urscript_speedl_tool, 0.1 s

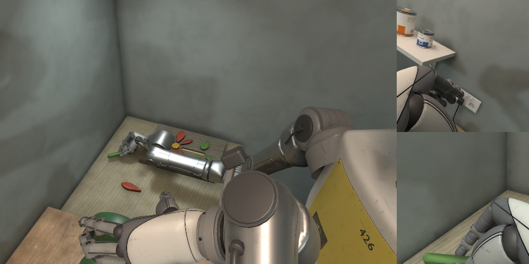R -244 996 892, -66 72 -22, -30 1 95, 1, tips 16 37 134, 18 62 136, 7 47 72, -11 44 64. L -69 410 251, -43 60 68, 84 0 54, 104, tips 9 10 133, 25 -112 135, 6 -113 135, -11 -113 131. Camera 1039, 6 69 72, 100 -9 0

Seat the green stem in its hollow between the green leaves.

speedl(in_tool([0.021, -0.018, -0.158, -0.13, 0.00, 0.13]), a=5) # right
rq_move(255) # right
set_thumb([0.000, 0.000, 0.000]) # right
set_index([0.000, 0.000, 0.000]) # right
set_middle([0.000, 0.001, -0.010]) # right
set_ring([0.000, 0.000, 0.000]) # right
speedl(in_tool([0.000, 0.000, 0.000, 0.00, 0.00, 0.00]), a=5) # left
rq_move(0) # left
set_thumb([0.000, 0.000, 0.000]) # left
set_index([0.000, 0.000, 0.000]) # left
set_middle([0.000, 0.000, 0.000]) # left
set_ring([0.000, 0.000, 0.000]) # left
